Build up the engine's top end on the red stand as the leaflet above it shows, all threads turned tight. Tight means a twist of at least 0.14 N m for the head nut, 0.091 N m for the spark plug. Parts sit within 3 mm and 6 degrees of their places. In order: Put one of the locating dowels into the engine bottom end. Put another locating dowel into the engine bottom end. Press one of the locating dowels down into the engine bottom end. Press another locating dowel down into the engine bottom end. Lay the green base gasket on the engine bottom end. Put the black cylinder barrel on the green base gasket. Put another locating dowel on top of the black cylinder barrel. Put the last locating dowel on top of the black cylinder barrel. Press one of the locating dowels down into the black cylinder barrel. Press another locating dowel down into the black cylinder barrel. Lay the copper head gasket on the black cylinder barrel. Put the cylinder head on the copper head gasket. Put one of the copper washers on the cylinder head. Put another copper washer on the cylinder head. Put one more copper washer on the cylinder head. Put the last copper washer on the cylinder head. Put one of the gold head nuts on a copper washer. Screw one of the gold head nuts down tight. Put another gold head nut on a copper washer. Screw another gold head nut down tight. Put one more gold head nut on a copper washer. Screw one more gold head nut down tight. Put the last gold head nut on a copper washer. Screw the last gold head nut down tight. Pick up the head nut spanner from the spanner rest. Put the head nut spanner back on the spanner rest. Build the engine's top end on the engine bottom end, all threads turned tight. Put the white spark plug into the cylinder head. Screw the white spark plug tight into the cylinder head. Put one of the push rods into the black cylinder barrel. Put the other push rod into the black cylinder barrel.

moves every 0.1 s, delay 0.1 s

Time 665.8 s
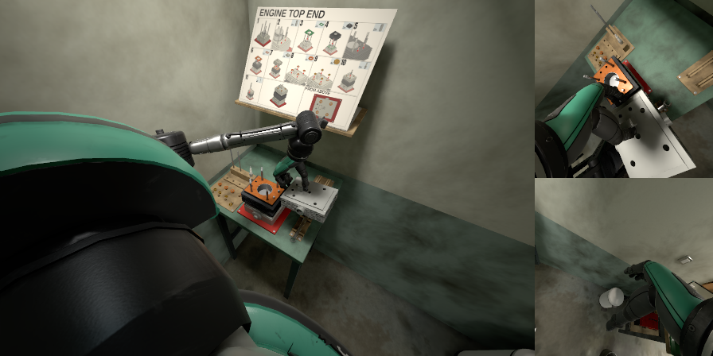C545 R644537223501600500568499573096t515488623i521606624m504606625r487607622l472604602e601550153 L521607345533590473573457446051t516484624i523418625m505419625r490457556l478459551e441563333 E543545

L489464500500499499500e489475505
L484469504500499499500e485475502
L479475507500499499500t500462488e480478498
L474483511500499500500e475482494
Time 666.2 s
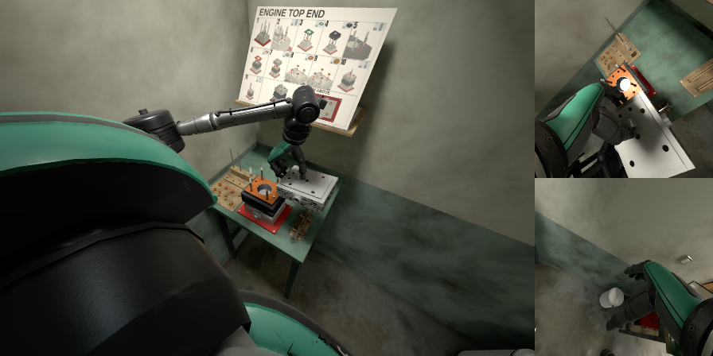C545 R644537223501600500568499573096t515488623i521606624m504606625r487607622l472604602e601550153 L516594346533591475574459447050t516484624i523418625m505419625r490457556l478459551e436552336 E543545

L471491513e473484491
L469498515499501500500e471484489
L469501517e473484488
L470502519499500500500e475484488
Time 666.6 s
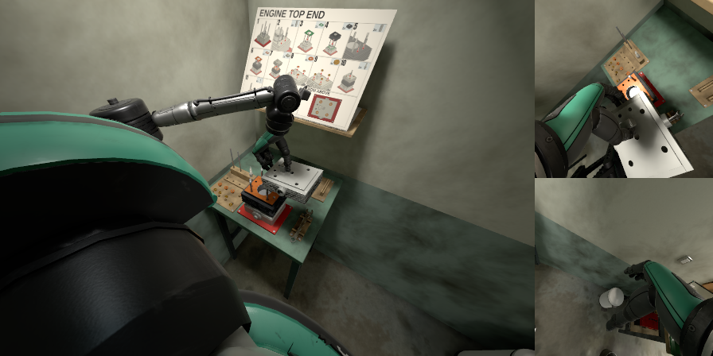C545 R644537223501600500568499573096t515488623i521606624m504606625r487607622l472604602e601550153 L505591351532592476575460447051t514484624i523418625m505419625r490457556l478459551e427546333 E543545

L470501520500499501500
L472498521502498502500
L473496521503498503500
L478497519503497503500
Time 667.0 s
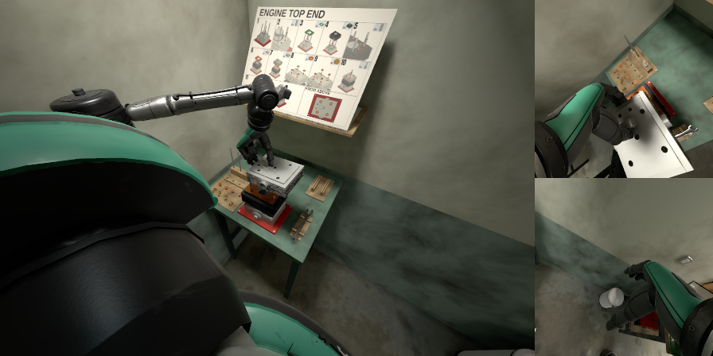C545 R644537223501600500568499573096t515488623i521606624m504606625r487607622l472604602e601550153 L493593359529593477576463447051t514484624i523418625m505419625r490457556l478459551e418540328 E543545

L484500515503497503500
L492503508
L497504503501499500500
L499502500
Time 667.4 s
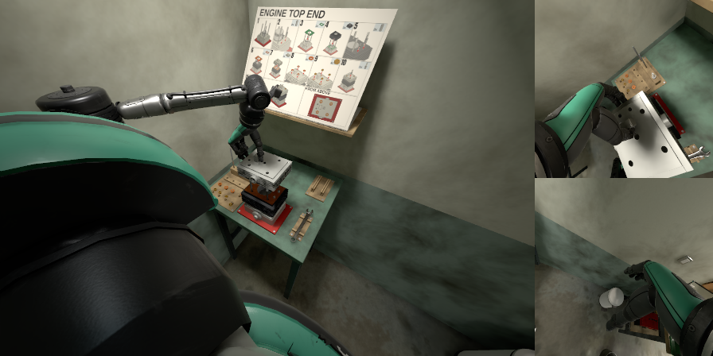C545 R644537223501600500568499573096t515488623i521606624m504606625r487607622l472604602e601550153 L486594366525595483580470448051t514484624i523418625m505419625r490457556l478459551e416539327 E543545

hold
hold
L500496498499500498500
hold
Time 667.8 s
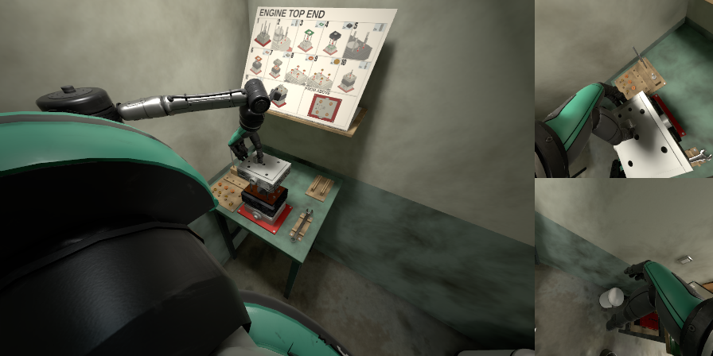C545 R644537223501600500568499573096t515488623i521606624m504606625r487607622l472604602e601550153 L486596366524596484580471448051t514484624i523419626m505419625r490457556l478459551e416539327 E543545

L500496499498500498500
hold
Lt503462488m501523493
hold
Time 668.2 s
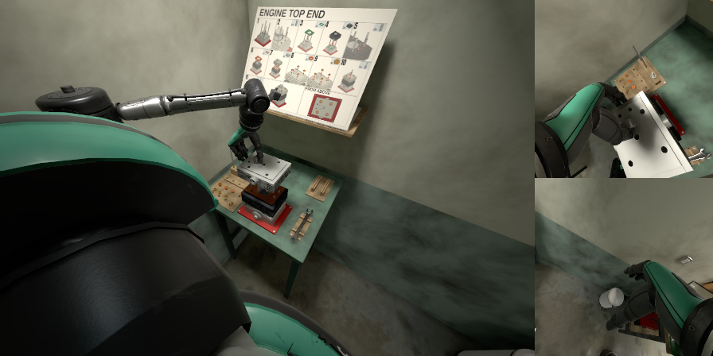C545 R644537223501600500568499573096t515488623i521606624m504606625r487607622l472604602e601550153 L486596366525595483580470448051t514484624i523419626m505419625r490457556l478459551e416539327 E543545

hold
L500495499
L500495498
hold
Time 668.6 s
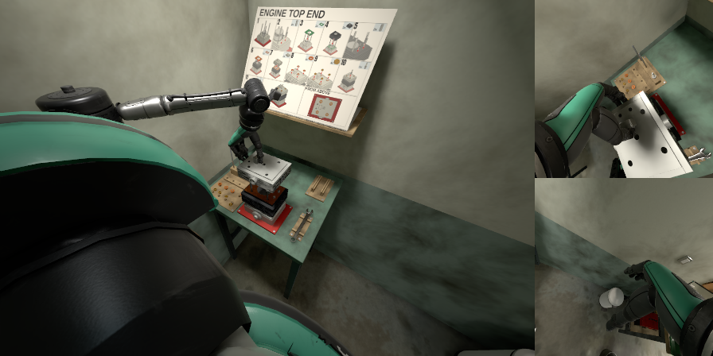C545 R644537223501600500568499573096t515488623i521606624m504606625r487607622l472604602e601550153 L486596366525595483580470448050t514484624i524419626m507419625r490457556l478459551e416539327 E543545

hold
hold
Lt504462488
hold
hold
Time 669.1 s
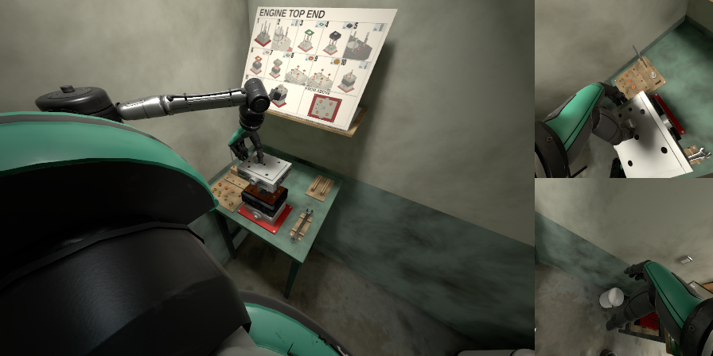C545 R644537223501600500568499573096t515488623i521606624m504606625r487607622l472604602e601550153 L486596366525595483580470448050t514484624i524419626m507419625r490457556l478459551e416539327 E543545

hold
hold
L500496499500499499500
L500497500
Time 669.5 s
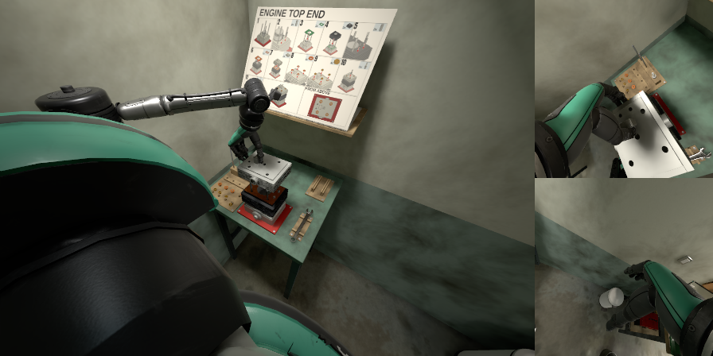C545 R644537223501600500568499573096t515488623i521606624m504606625r487607622l472604602e601550153 L486596366525595483580470448051t515484624i524419626m507419625r490457556l478459551e416539327 E543545

L500499500500499500500
L500501500500500500500
L500501499500500500500
L499501499
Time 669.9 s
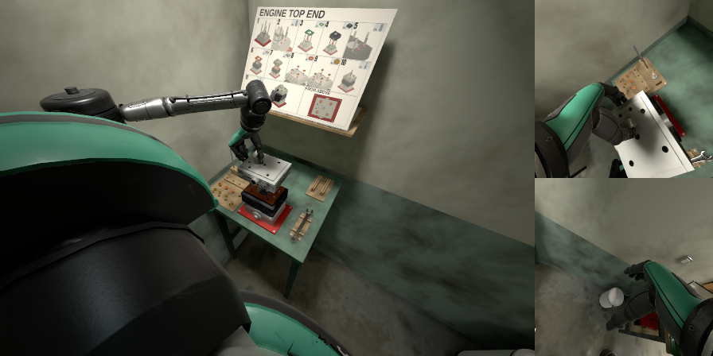C545 R644537223501600500568499573096t515488623i521606624m504606625r487607622l472604602e601550153 L486597366524596484581472449051t515484624i524419626m507419625r490457556l478459551e417540327 E543545

L499500499
L500501499
L500500499
L500499499
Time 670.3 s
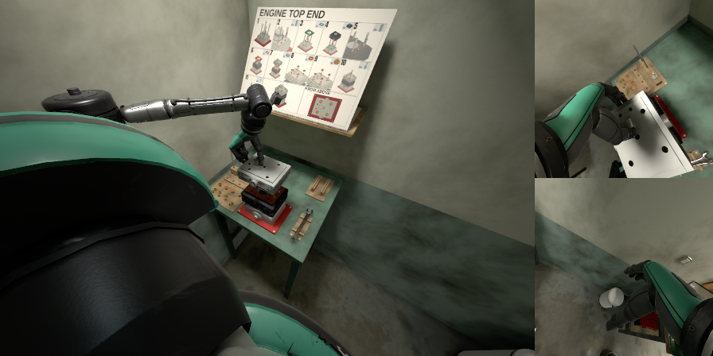C545 R644537223501600500568499573096t515488623i521606624m504606625r487607622l472604602e601550153 L486599366523596484581472449050t515484624i524419626m507419625r490457556l478459551e417540328 E543545

hold
hold
hold
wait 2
L500499500
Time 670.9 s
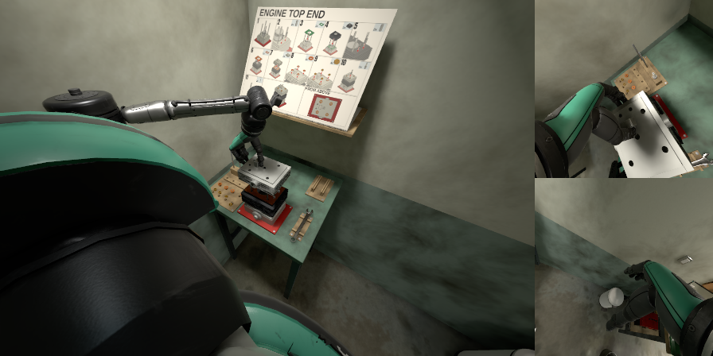C545 R644537223501600500568499573096t515488623i521606624m504606625r487607622l472604602e601550153 L486599366523596484581472449051t515484624i524419626m507419625r490457556l478459551e417540327 E543545

L500503499
L500508499
L500511499
L500512499
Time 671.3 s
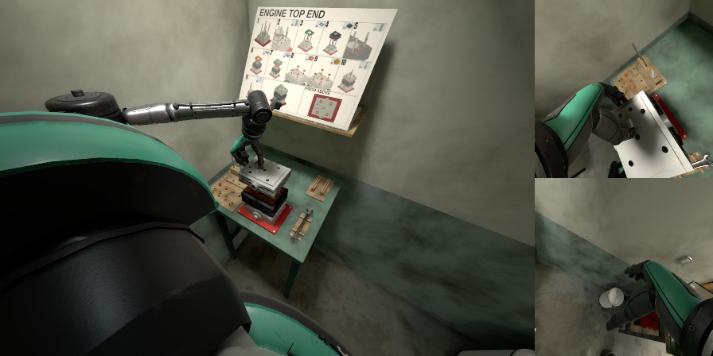C545 R644537223501600500568499573096t515488623i521606624m504606625r487607622l472604602e601550153 L486603366523596484581472448050t515484624i524419626m507419625r490457556l478459551e417541327 E543545

L500512499500501498500
L500511499
L499509499
L500505499
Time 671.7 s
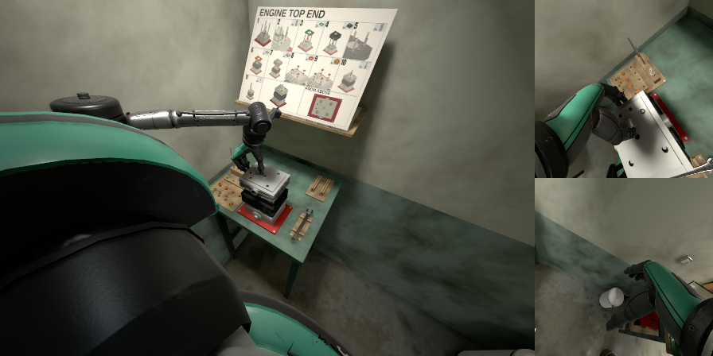C545 R644537223501600500568499573096t515488623i521606624m504606625r487607622l472604602e601550153 L486609366523596484580472448051t516484624i524419626m507419625r490457556l478459551e418542327 E543545

L500503499
L500502499
L500501499
L500501499
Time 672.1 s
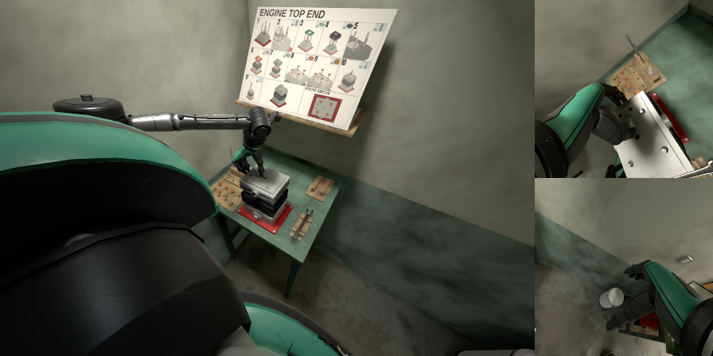C545 R644537223501600500568499573096t515488623i521606624m504606625r487607622l472604602e601550153 L486612366523596485580472448050t516484624i524419626m507419625r490457556l478459551e418543328 E543545

L500501499
hold
Lt504462488
L501499498
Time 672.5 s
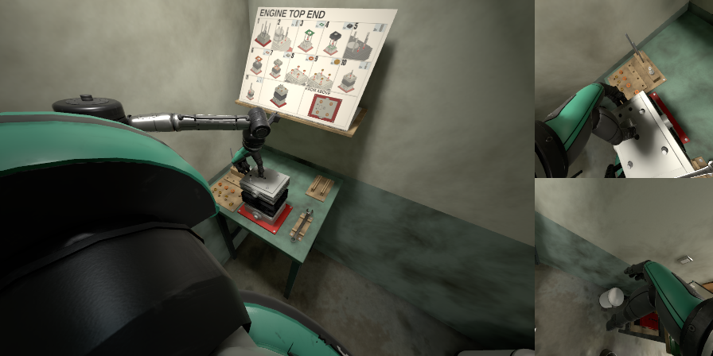C545 R644537223501600500568499573096t515488623i521606624m504606625r487607622l472604602e601550153 L486613366524596484580471448050t516484624i524419626m507419625r490457556l478459551e418543328 E543545

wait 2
L501497498
L501496498
L501494498
L500493499
L499493498
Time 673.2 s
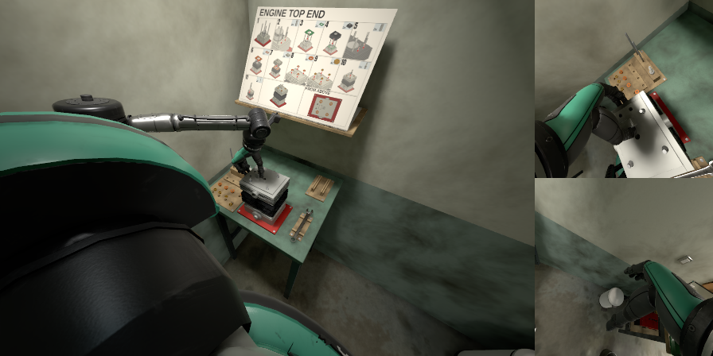C545 R644537223501600500568499573096t515488623i521606624m504606625r487607622l472604602e601550153 L486613365523596484580472448050t516484624i524419626m507419625r490457556l478459551e418543327 E543545

hold
L499497499
L499499499
L500500499
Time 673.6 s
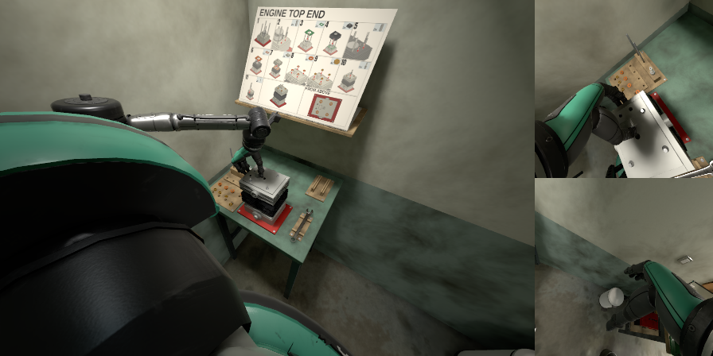C545 R644537223501600500568499573096t515488623i521606624m504606625r487607622l472604602e601550153 L486612365523596485580472447050t516484624i524419626m507419625r490457556l478459551e418543327 E543545

L500499499
hold
hold
hold
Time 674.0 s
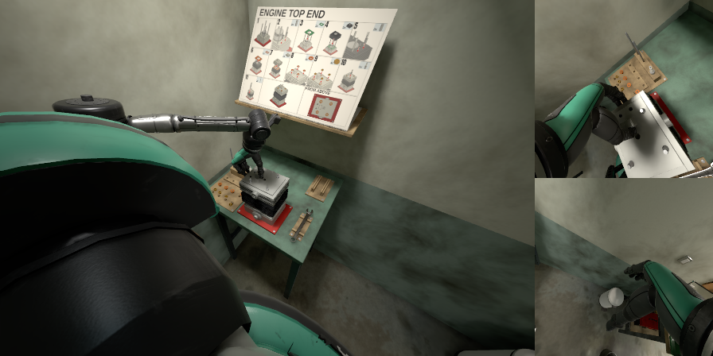C545 R644537223501600500568499573096t515488623i521606624m504606625r487607622l472604602e601550153 L486613365523596485581472448050t517484624i524419626m507419625r490457556l478459551e418543327 E543545

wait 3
L500497499
hold
L500500499500500500500t501471493i499517497m499517496
Lt500490499i500506500m500506499
Lt500501500i500499500m500499500
Li500498500m500499500
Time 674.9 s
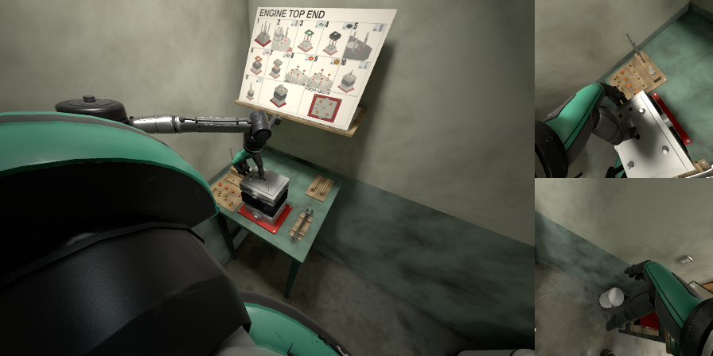C545 R644537223501600500568499573096t515488623i521606624m504606625r487607622l472604602e601550154 L486614365522596486581474447051t516485624i524419625m507419625r490457556l478459551e418544328 E543545

Lt500501500i500498500m500498500
Lt500501500i500498500m500498500
Lt500506500i500495500m500495500r500501501l500501501
Lt499511500i500492500m500491500r500501502l500501504
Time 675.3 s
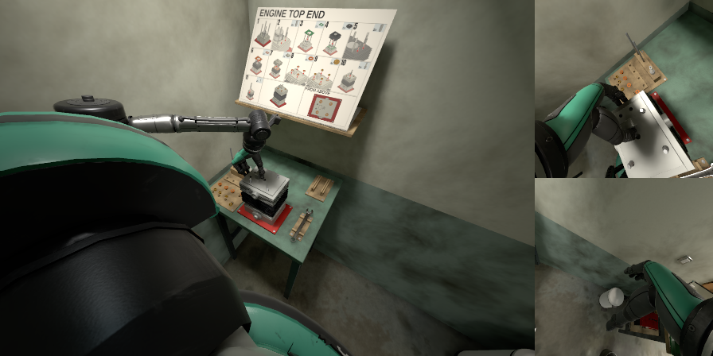C545 R644537223501600500568499573096t515488623i521606624m504606625r487607622l472604602e601550154 L486613365523596485581473447056t516487624i524416626m507416625r490457556l478459551e418544328 E543545

Lt499508500i500495500m500494500r500502506l500501503
Lt499503500i500499500m500499500r500501504l501501506
Li500502500m500502500l501501504
L500499500r500500502l501501504
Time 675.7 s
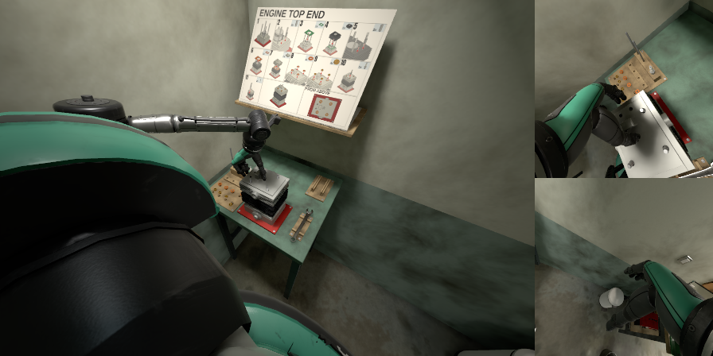C545 R644537223501600500568499573096t515488623i521606624m504606625r487607622l472604602e601550154 L486613365523596485580472448072t516496624i524409626m507409625r490459561l478460556e418543328 E543545

L500497500
L500493500r500500502
L500491500r500500502
L500488500r500500502
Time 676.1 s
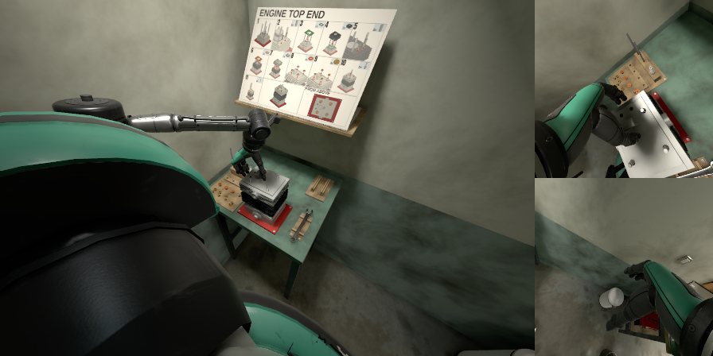C545 R644537223501600500568499573096t515488623i521606624m504606625r487607622l472604602e601550154 L486612365523596485580472448070t515496624i524411626m507410625r490459563l479461559e417543328 E543545

L500485500t500499500r500500502
L500481500
L500480500
L500483500
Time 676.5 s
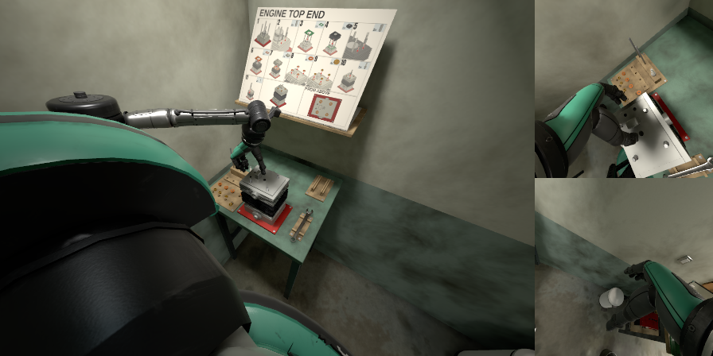C545 R644537223501600500568499573096t515488623i521606624m504606625r487607622l472604602e601550154 L486606365523596485581472448070t515495624i524411626m507411625r490459565l479461560e417542327 E543545

L500487500
hold
hold
hold
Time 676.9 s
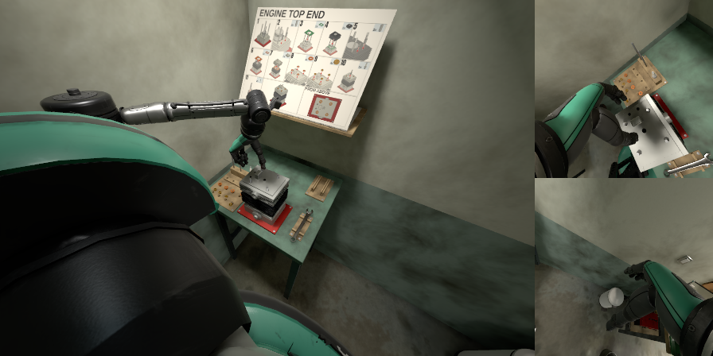C545 R644537223501600500568499573096t515488623i521606624m504606625r487607622l472604602e601550154 L486601365523596485580472448069t515495624i524411626m507411625r490459565l479461560e416540327 E543545

hold
hold
L500499500
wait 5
L500501501
hold
hold
hold
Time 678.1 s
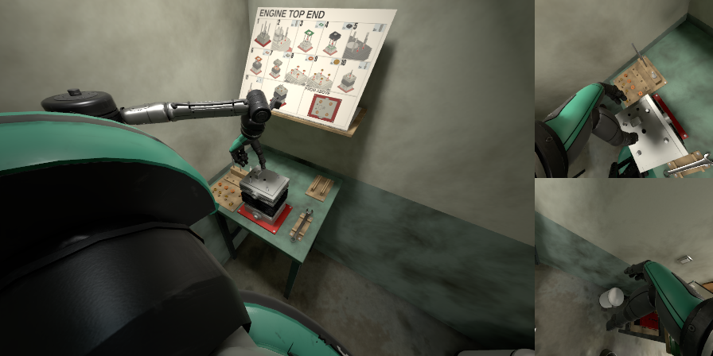C545 R644537223501600500568499573096t515488623i521606624m504606625r487607622l472604602e601550154 L486601366523596485581472448069t515495624i524411626m507411625r490459565l479461560e417541327 E543545

Lt499501500i499500500m499502500
Lt500504500i498495500m499512498
Lt500510500i495489500m498531483
Lt500514499i493486498m500541461
Lt500512499i494490498m501529456
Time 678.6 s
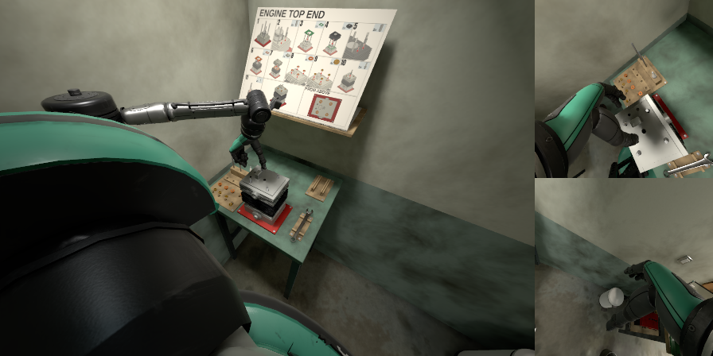C545 R644537223501600500568499573096t515488623i521606624m504606625r487607622l472604602e601550154 L486601366523596485581472448069t515500625i522404626m505427620r490459565l479461560e417541327 E543545

hold
hold
Lm500501496
hold
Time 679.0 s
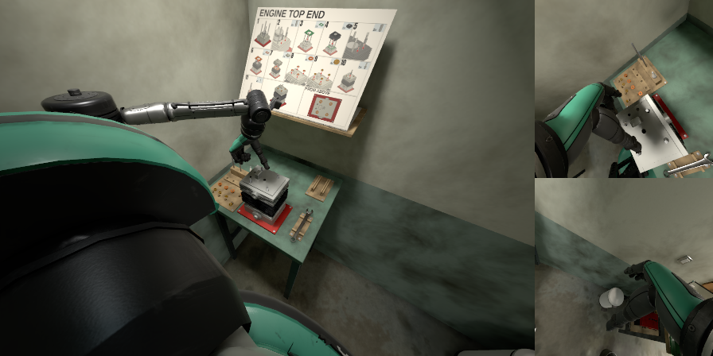C545 R644537223501600500568499573096t515488623i521606624m504606625r487607622l472604602e601550154 L486601366523596485581472448071t515512623i516394624m506456576r490459565l479461560e417541327 E543545

L496500502501501500500t500491501i499505501
L489502507501503500500t500485501i499511501
L480507513501506501500t500486499i500512501
L470513519502508503500t500489493i500513495
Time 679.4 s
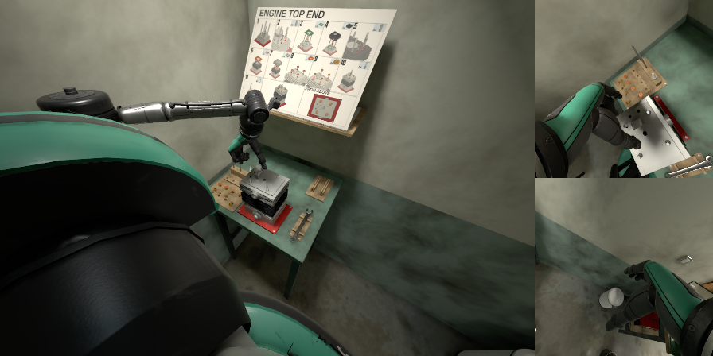C545 R644537223501600500568499573096t515488623i521606624m504606625r487607622l472604602e601550154 L484602367523596485580473446059t515503624i515401625m506457574r490459565l479461560e415539327 E543545

L466518522503510504500t500489486i500513487
L468522522504510505500t501490485i501512483
L472527520504510505500t501490489i501510488
L474533518504510505500t501488495i501510495
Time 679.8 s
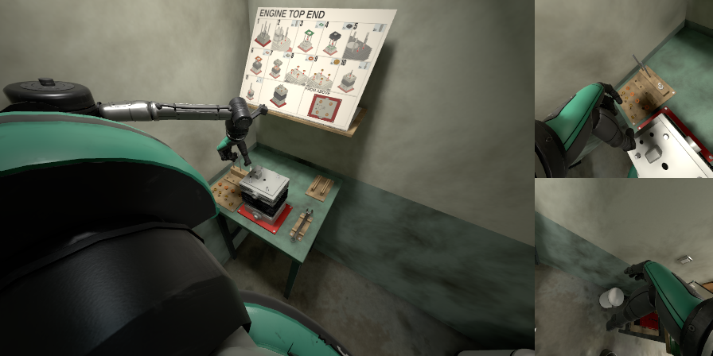C545 R644537223501600500568499573096t515488623i521606624m504606625r487607622l472604602e601550154 L471609375516598486573478435033t516487612i515420612m506457574r490459565l479461560e411535323 E543545

L476537516504510505500i501509499
L478539514505510505500t500498499i500501499m500500499
L479540512506510504500t500503500i500501500m500499500
L480542511506510504500t500501500i500502501
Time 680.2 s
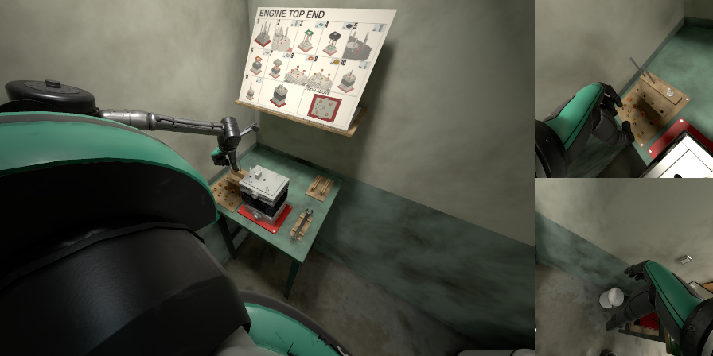C545 R644537223501600500568499573096t515488623i521606624m504606625r487607622l472604602e601550154 L461623382507599489564487424018t517476606i517430607m506457574r490459565l479461560e410536323 E543545

L480543511506511503500t500499500i500503501
L480544511506512503500t500499500i500501500
L482543509505510503500t500496499i500503498m500501498r500500499l500500499
L486540506504508502500t500499500i500501500m500501500r500500501l500499500
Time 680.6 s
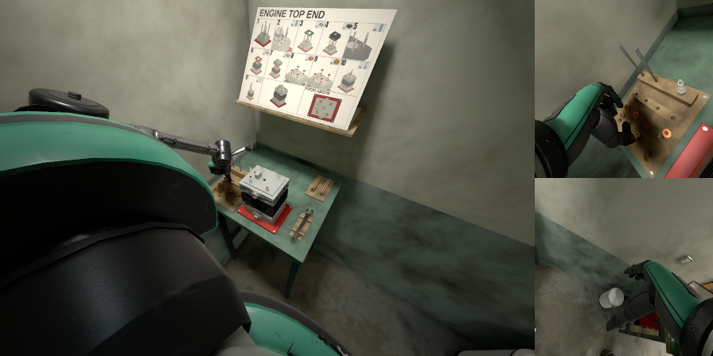C545 R644537223501600500568499573096t515488623i521606624m504606625r487607622l472604602e601550154 L452641387501600496552496414018t517477606i517431608m506456574r490459565l479461560e411540323 E543545

L492532503t500498499i500503499m500500499r499500500l500500499
L497522501501502500500t501499500i500499500m500500501r500500501l500500501
L500511500i500499500
L501504500t500500501
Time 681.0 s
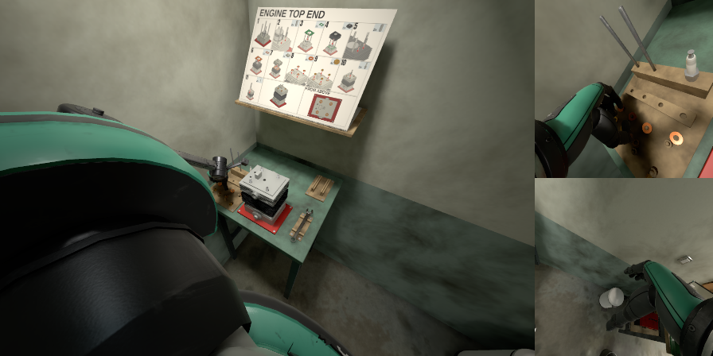C545 R644537223501600500568499573096t515488623i521606624m504606625r487607622l472604602e601550154 L448654389499600499545499411014t517474606i517433607m506457573r490460566l479461559e414547324 E543545

hold
hold
hold
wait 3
L500501500
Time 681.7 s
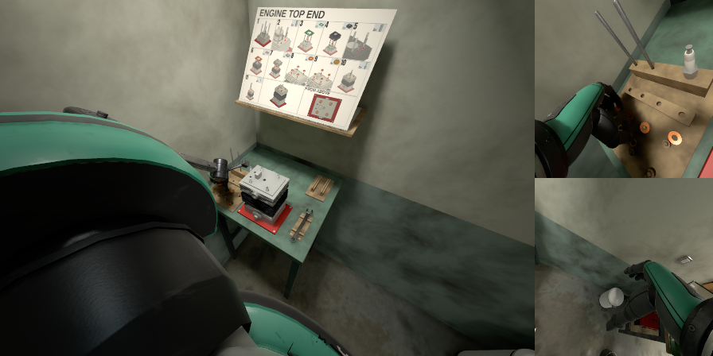C545 R644537223501600500568499573096t515488623i521606624m504606625r487607622l472604602e601550154 L448655389499600499545500411015t517474607i517432607m506457574r490460566l479461560e414548324 E543545

L500503500
L500505500
L500507500501500500500
L500509500
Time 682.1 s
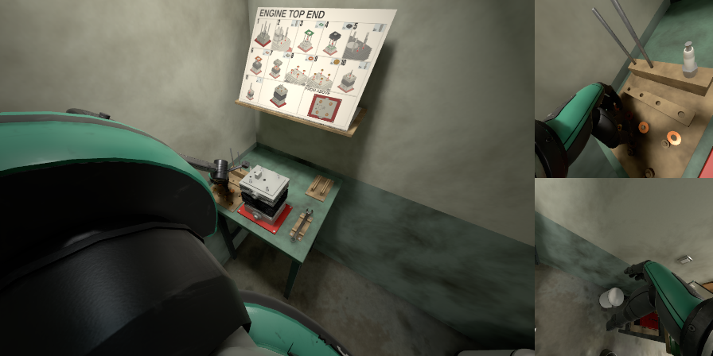C545 R644537223501600500568499573096t515488623i521606624m504606625r487607622l472604602e601550154 L448657389499600499545500411015t517474607i517432607m506457574r490460566l479461560e415549324 E543545

L500509499
L500506499
L499504500
hold
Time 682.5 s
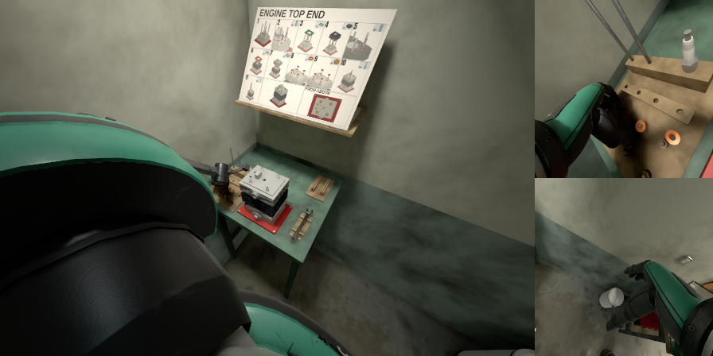C545 R644537223501600500568499573096t515488623i521606624m504606625r487607622l472604602e601550154 L448660389499600500545500411015t517474607i517432607m506457574r490460566l479461560e416551325 E543545

hold
hold
Lt500495500i500504501
hold
Li501505500
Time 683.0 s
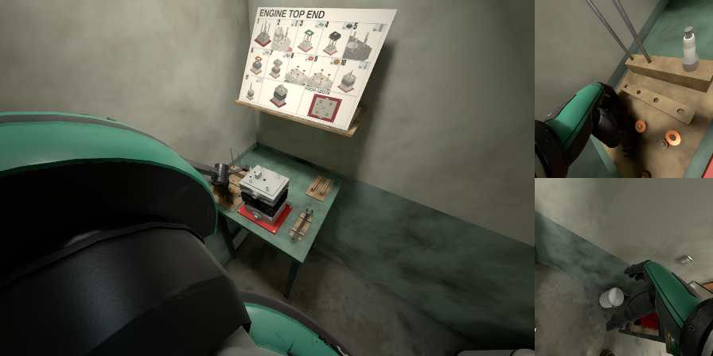C545 R644537223501600500568499573096t515488623i521606624m504606625r487607622l472604602e601550154 L448660389499600500545500411011t517472607i517434608m506457574r490460566l479461560e416552325 E543545

Li501506500
Lt501499500i501506500
Lt500498500i500505500
Lt500501499i500501499l500500499
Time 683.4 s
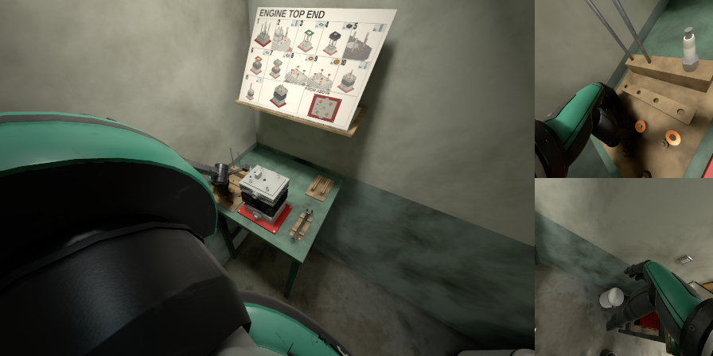C545 R644537223501600500568499573096t515488623i521606624m504606625r487607622l472604602e601550154 L448660389499600500545500411006t517469607i518440609m506457574r490460566l479461560e416552325 E543545

Lt500498498i500503498m500500498r500500498l500500498
L500500500m500500497r500500497l501500497
L500499500t501496499i501504498m500500497
L500497500m500500497r500500497l501499497
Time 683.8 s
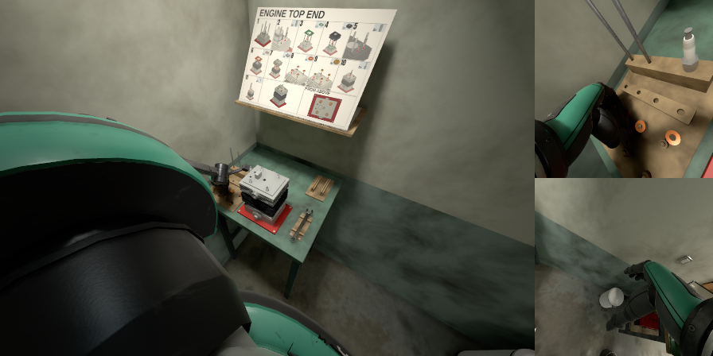C545 R644537223501600500568499573096t515488623i521606624m504606625r487607622l472604602e601550154 L448660389499600500545500411005t517469606i518441608m506457572r490460564l479461558e416552325 E543545

L500494500m500500497r500500497
L500492500t500497498m500500497l500500498
L500490500m500500497r500500497l500500498
L500488500
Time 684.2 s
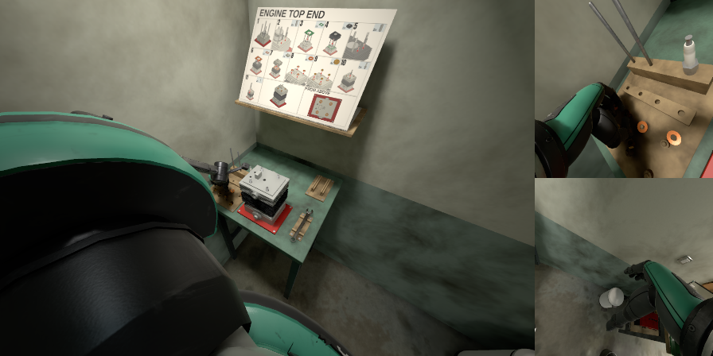C545 R644537223501600500568499573096t515488623i521606624m504606625r487607622l472604602e601550154 L448658389499600500545501411004t518468607i519441608m506457568r491460561l479460555e415550324 E543545

L500486500m500500497l500499498
L500486500m500499498r499499499
L500489500
L500493500
